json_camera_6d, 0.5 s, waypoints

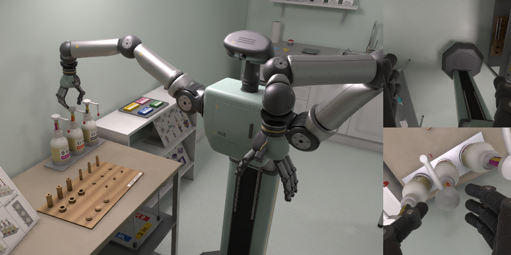R -581 -119 1673, -8 91 42, -74 23 -63, 51, tips 0 -36 144, 23 33 146, 0 33 146, -23 33 146. L 193 142 914, -5 90 44, -83 -28 49, 126, tips 0 76 145, 23 -74 147, 0 -74 147, -23 -74 147. Base. Camera 940, 5 -90 -44
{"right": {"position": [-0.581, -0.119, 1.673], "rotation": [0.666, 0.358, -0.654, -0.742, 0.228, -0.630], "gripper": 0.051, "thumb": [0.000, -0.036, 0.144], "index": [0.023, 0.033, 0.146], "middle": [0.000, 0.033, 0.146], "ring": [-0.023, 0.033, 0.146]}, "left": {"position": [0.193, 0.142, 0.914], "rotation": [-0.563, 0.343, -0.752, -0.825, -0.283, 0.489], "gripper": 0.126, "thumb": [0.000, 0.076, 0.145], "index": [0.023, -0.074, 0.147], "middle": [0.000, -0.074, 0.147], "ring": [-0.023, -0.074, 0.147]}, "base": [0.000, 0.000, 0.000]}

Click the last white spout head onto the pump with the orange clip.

{"right": {"position": [-0.584, -0.064, 1.699], "rotation": [0.666, 0.358, -0.655, -0.742, 0.228, -0.630], "gripper": 0.042, "thumb": [0.000, -0.030, 0.145], "index": [0.023, 0.027, 0.147], "middle": [0.000, 0.028, 0.147], "ring": [-0.023, 0.027, 0.146]}, "left": {"position": [0.193, 0.142, 0.914], "rotation": [-0.563, 0.341, -0.753, -0.825, -0.283, 0.488], "gripper": 0.126, "thumb": [0.000, 0.076, 0.145], "index": [0.023, -0.074, 0.147], "middle": [0.000, -0.074, 0.147], "ring": [-0.023, -0.074, 0.147]}, "base": [0.000, 0.000, 0.000]}
